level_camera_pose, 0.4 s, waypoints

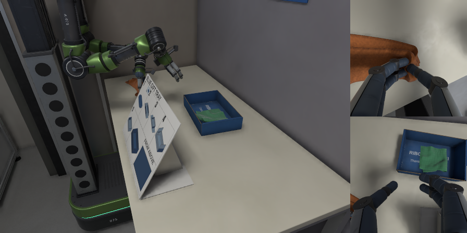R -12 424 1045, 47 87 15, 45 -9 -89, 42, tips 0 -30 145, 12 29 147, -12 29 146. L -213 571 1182, 0 96 -26, -6 -26 -96, 0, tips 0 5 145, 12 -9 147, -12 -9 146. Base. Camera 625, -2 53 85, 100 4 0
R497606511547587515545491411042t500500500i500500500m500500500 L447643545500596474494474404000t500500500i500500500m500500500 B500500500

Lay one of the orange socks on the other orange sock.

R497606511547587515545491411043m500501500 L447642549500589455499455411000t500485492i500513494m500512495
